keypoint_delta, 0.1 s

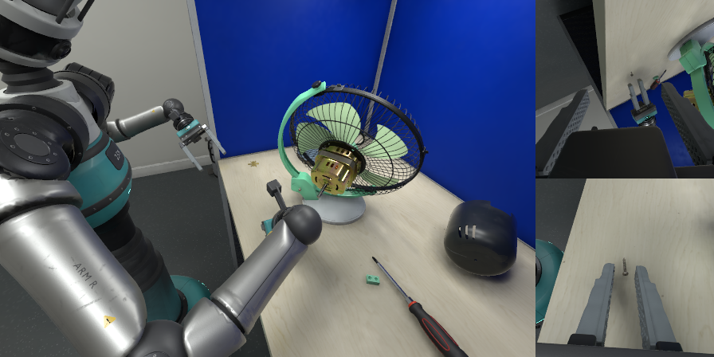R -7 472 452, -24 70 67, 94 -1 35, 22. L -195 409 688, 60 53 -60, 80 -42 43, 80. Camera 507, -2 58 81, 100 3 0

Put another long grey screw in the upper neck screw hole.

R507528482488454533488454533 L500500500
